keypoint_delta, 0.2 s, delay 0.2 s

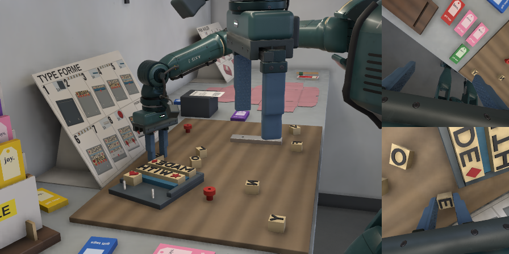R -97 393 1031, 0 100 0, -68 0 -74, 30. L 74 142 503, 0 100 0, -14 0 99, 110. Base. Camera 430, -1 30 95, 100 3 0

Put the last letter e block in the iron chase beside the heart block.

R500496500492501490508501508 L500500500 B500500500
